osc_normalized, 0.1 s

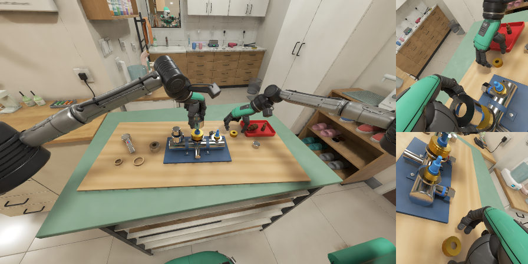R 570 -298 920, 1 0 -100, 51 86 0, 55, tips 15 12 124, 24 82 125, 6 82 125, -10 41 66, -21 39 59. L 514 -93 1038, 0 -1 -100, -81 59 -1, 49, tips 15 -16 124, 24 -80 125, 6 -79 125, -10 -43 55, -22 -42 51. Base. Head -11 36. Camera 127 -18 1333, 73 -16 -67, -19 -98 2

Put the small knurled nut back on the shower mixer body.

[0.000, 0.000, 0.000, 0.000, 0.000, 0.000, -0.15, 0.000, 0.000, 0.000, 0.000, 0.000, 0.000, 0.000, 0.000, 0.000, 0.000, 0.000, 0.000, 0.000, 0.000, 0.000, -0.003, -0.005, -0.055, 0.000, 0.000, 0.000, 0.29, 0.000, 0.000, 0.000, 0.000, 0.000, 0.000, 0.000, 0.000, 0.000, 0.000, 0.000, 0.000, 0.000, 0.000, 0.000, 0.000, 0.000, 0.000, 0.000, 0.000]
